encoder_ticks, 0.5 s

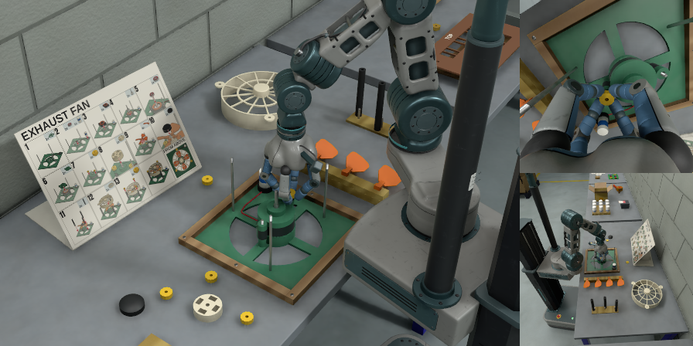R joints 29 -84 5 136 0 39 22, 357 137 886, 0 0 -100, 83 55 0, 18, tips 0 -18 157, 19 0 157, 0 19 157, -18 0 157. Torso joints 577. Base. Camera -609 1089 2024, 58 -52 -63, -67 -74 0
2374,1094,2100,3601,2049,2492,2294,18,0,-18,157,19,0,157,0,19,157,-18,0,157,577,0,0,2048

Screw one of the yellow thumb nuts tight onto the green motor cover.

2373,1096,2099,3601,2048,2493,2324,14,0,-19,156,20,0,157,0,19,157,-18,0,157,578,0,0,2048
